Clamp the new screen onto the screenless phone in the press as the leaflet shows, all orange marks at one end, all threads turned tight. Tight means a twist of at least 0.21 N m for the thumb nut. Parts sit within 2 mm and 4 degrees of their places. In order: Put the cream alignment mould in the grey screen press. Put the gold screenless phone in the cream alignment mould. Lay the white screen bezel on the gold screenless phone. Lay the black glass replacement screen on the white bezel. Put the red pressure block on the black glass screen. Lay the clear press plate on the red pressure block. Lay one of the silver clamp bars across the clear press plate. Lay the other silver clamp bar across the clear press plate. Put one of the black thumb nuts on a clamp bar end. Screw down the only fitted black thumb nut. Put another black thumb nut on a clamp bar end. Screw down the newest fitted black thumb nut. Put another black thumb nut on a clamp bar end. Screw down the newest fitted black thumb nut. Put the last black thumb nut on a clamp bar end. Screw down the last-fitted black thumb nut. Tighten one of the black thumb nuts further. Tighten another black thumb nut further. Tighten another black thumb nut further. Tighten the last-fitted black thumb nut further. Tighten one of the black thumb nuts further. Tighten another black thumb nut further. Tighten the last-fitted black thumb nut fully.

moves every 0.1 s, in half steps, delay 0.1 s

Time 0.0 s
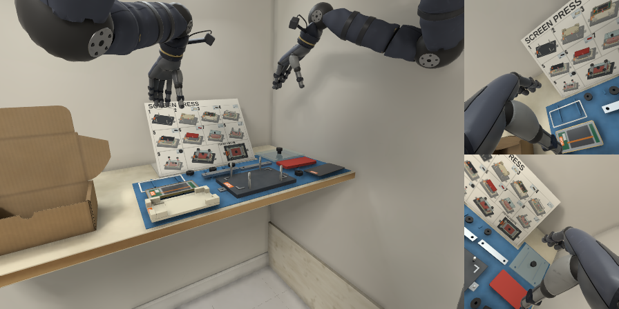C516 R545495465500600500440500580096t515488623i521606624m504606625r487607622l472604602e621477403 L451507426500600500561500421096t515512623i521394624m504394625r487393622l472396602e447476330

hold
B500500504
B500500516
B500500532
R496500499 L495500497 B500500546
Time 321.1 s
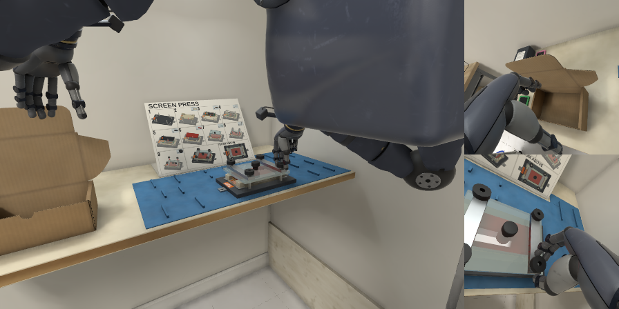C516 R534556426500600499490501600037t510521624i524574625m506573625r490541558l478541553e603544373 L410507370500600500590500456096t515512623i521394624m504394625r487393622l472396602e415498291

R499466502t503498500i500501500l501500503
R493438503500494500500t502500500r500499505l500500503
R472428510500474500500r500500502l500500502
R452432518500456500500r500500502
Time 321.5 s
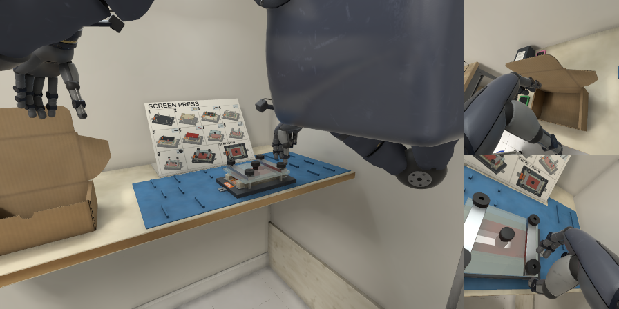C516 R532546426500600500486500599044t514517624i524577625m506576625r490540564l478540557e597543380 L410507370500600500590500456096t515512623i521394624m504394625r487393622l472396602e415498291

R442442526500448500500
R440454524500444500500l501500501
R448464520500450500500
R458472515499462502500
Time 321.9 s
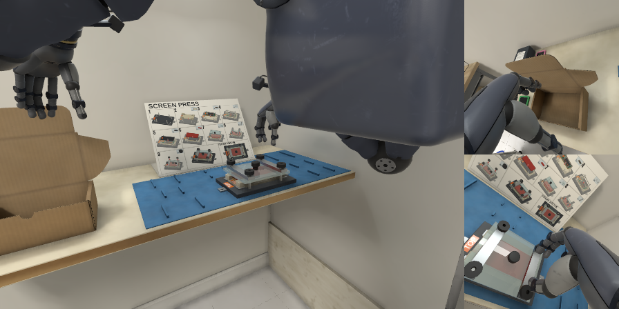C516 R520535431501600500449500586044t514517624i524577625m506576625r490540566l479540559e589538393 L410507370500600500590500456096t515512623i521394624m504394625r487393622l472396602e415498291

R477484509499480502500l500499501
R493494503
hold
hold
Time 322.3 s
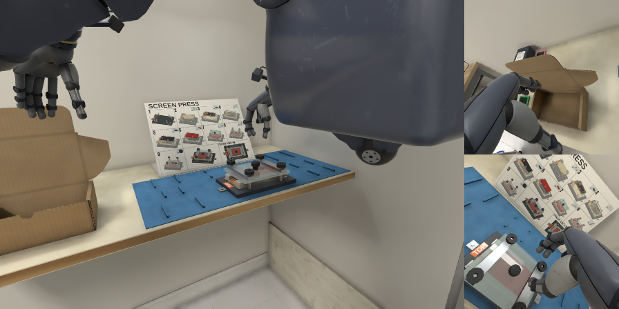C516 R515532433500600499438501579044t514517624i524577625m506576625r490540566l479539560e587536396 L410507370500600500590500456096t515512623i521394624m504394625r487393622l472396602e415498291

hold
hold
hold
hold
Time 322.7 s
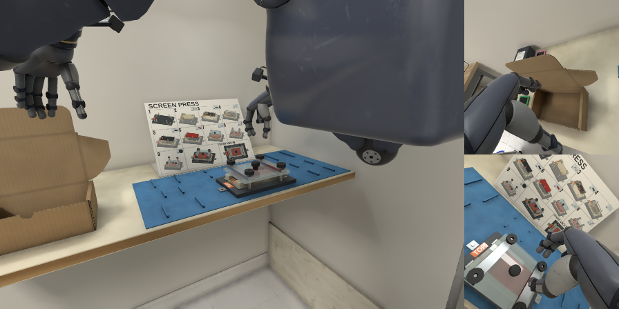C516 R515532433500600500438501579044t514517624i524577625m506576625r490540566l479539560e587536396 L410507370500600500590500456096t515512623i521394624m504394625r487393622l472396602e415498291

hold
hold
hold
hold
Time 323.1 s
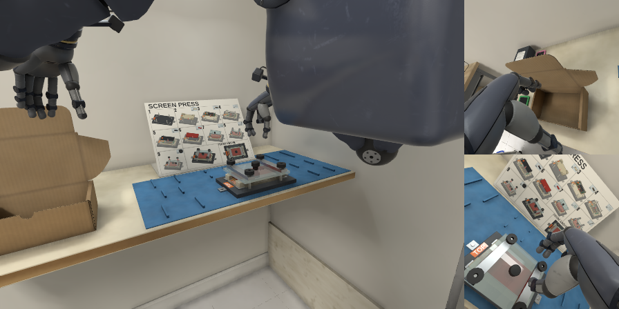C516 R516532433500600500438501579044t514517624i524577625m506576625r490540566l479539560e587536396 L410507370500600500590500456096t515512623i521394624m504394625r487393622l472396602e415498291

done
